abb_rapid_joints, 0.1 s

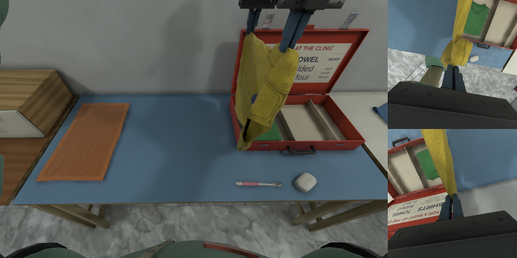R joints 111 42 -101 95 -75 92 -127, 820 -213 436, 0 0 -100, 2 100 0, 4. L joints 120 10 -90 109 -61 86 97, 516 -207 518, 0 0 -100, -2 -100 0, 3. Torso joints 711. Base. Head 0 50. Camera 142 -4 685, 64 0 -77, 0 -100 0
T_ROB_R: MoveAbsJ [111.2,42.1,-101.4,95.2,-74.8,91.6,-126.9], vmax, fine, tool0;
T_ROB_R: g_MoveTo 4.5;
T_ROB_L: MoveAbsJ [119.8,9.6,-89.6,108.6,-61.1,85.7,96.8], vmax, fine, tool0;
T_ROB_L: g_MoveTo 3.3;
Set_torso [711.3];
Set_base [0.0,0.0,0.0];
Set_head [0.0,49.9];

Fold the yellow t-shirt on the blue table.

T_ROB_R: MoveAbsJ [111.1,42.1,-101.3,95.2,-74.8,91.7,-128.2], vmax, fine, tool0;
T_ROB_R: g_MoveTo 6.6;
T_ROB_L: MoveAbsJ [119.9,9.0,-89.8,108.1,-61.0,85.6,98.0], vmax, fine, tool0;
T_ROB_L: g_MoveTo 0.5;
